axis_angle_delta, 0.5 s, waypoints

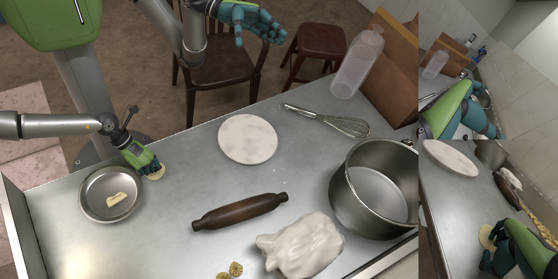R 480 123 0, 4 3 -100, 78 62 5, 13, tips 17 27 106, 17 66 107, 6 44 74, -10 40 66, -22 39 60. L 513 445 484, 99 -3 -16, -2 -100 3, 96, tips 15 12 123, 21 -106 124, 4 -106 125, -13 -107 122, -28 -104 102. Camera 1025 75 978, -49 25 -83, 38 92 5

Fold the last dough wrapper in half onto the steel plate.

right position: 0.0 0.0 -0.4; thumb: 0.0 0.0 0.0; index: 0.0 0.0 0.0; middle: 0.0 0.0 0.0; ring: 0.0 0.0 0.0; little: 0.0 0.0 0.0
left position: 0.0 0.0 0.0
